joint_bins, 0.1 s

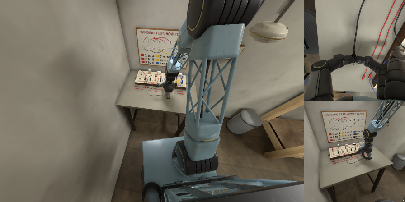R joints -2 24 -3 126 2 26 4, 586 -9 67, 6 -1 -100, 99 -11 6, 4, tips 0 -16 157, 30 113 167, 0 11 159, -30 118 162. Torso joints 445. Base. Camera 12 195 787, 58 -7 -81, -12 -99 0

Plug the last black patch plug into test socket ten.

129 122 132 124 126 138 119 0 128 129 127 128 128 129 128 126 127 128 127 129 128 128 128 128
